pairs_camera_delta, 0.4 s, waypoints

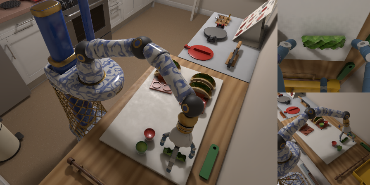R 145 258 739, -15 84 52, 57 50 -65, 129, tips 0 -72 146, 63 36 146, -63 36 147. Base. Camera 785, 1 -67 -74

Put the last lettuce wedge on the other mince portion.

position x=-3 y=+18 z=+11 rotation rx=+0.1 ry=+0.0 rz=-0.2 grip=+1 thumb thumb_x=+0 thumb_y=-1 thumb_z=+0 index index_x=+0 index_y=+0 index_z=+0 middle middle_x=+0 middle_y=+0 middle_z=+0 | base forward=+0 left=+0 turn_left=+0.0
